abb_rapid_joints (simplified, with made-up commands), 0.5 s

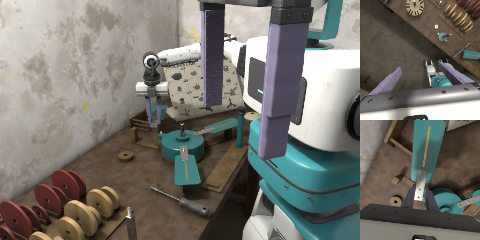R joints 98 104 -105 96 -93 83 -79, 288 -607 109, 1 0 -100, -94 33 0, 27. L joints -18 140 53 91 -40 107 -139, 362 251 493, 0 0 -100, 0 -100 0, 128. Torso joints 375. Base. Camera 509 522 626, -26 -87 -41, -95 30 -3
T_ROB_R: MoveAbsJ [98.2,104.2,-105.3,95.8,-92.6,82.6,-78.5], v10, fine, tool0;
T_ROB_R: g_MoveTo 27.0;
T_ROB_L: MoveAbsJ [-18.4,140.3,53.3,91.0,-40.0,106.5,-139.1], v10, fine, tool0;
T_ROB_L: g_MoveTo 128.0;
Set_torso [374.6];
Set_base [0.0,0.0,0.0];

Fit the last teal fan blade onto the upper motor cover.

T_ROB_R: MoveAbsJ [98.9,105.4,-103.9,103.1,-93.4,85.6,-106.9], v80, fine, tool0;
T_ROB_R: g_MoveTo 12.1;
T_ROB_L: MoveAbsJ [-18.4,140.3,53.3,91.0,-40.0,106.6,-139.1], v10, fine, tool0;
Set_base [0.1,0.0,0.0];
